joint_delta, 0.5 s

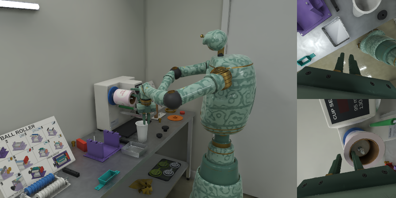R joints 88 -7 -112 73 42 -119 63, 623 28 1108, 96 -26 1, 1 0 -100, 32. L joints 77 46 -80 101 111 -108 29, 471 232 975, 0 0 -100, -85 -52 0, 16. Torso joints 385. Base. Camera 120 1532 1520, 24 -93 -28, -97 -25 -1

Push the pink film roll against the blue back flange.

R486502517526506454512500 B500500500
